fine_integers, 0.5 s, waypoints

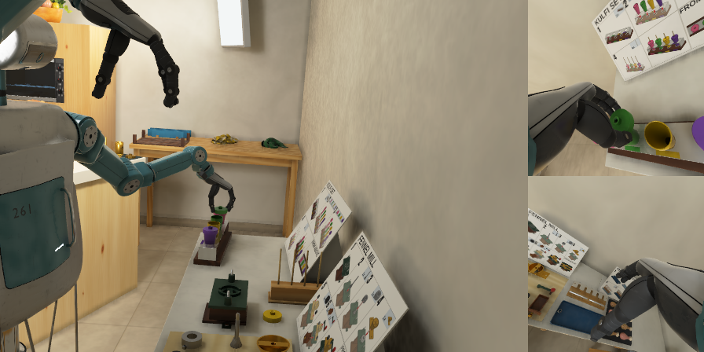R 438 -177 611, 0 0 -100, 100 0 0, 96, tips 15 -12 123, 21 106 124, 4 106 125. L 248 803 152, 0 0 -100, -71 -70 0, 44, tips 15 -17 125, 21 -76 125, 4 -76 125. Base. Camera 804 -838 662, -23 95 -21, 96 25 7
43800,-17699,61065,-22192,-22208,25,9600,1501,-1200,12308,2122,10562,12426,403,10631,12533,24784,80309,15250,-28965,12063,30,4394,1526,-1671,12451,2119,-7565,12544,384,-7566,12543,0,0,0

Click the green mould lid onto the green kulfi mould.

43817,-17722,61059,-22195,-22207,34,9600,1500,-1198,12309,2123,10560,12426,403,10630,12534,23077,81864,14550,-28941,12015,120,2901,1725,-4320,11853,2038,-5773,12151,433,-6619,12321,-1,16,-1
